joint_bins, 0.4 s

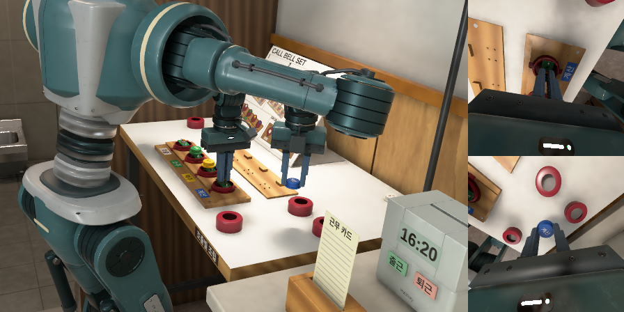R joints 73 79 -88 135 -103 82 -160, 302 -294 112, 0 0 -100, 59 -81 0, 28. L joints 80 -4 -105 100 77 -78 -3, 287 -95 52, 0 0 -100, -94 33 0, 6. Torso joints 463. Base. Camera -546 -920 575, 67 64 -37, 71 -70 7

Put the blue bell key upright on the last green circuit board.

128 128 128 128 128 128 128 48 128 128 128 128 128 128 128 46 128 128 128 128
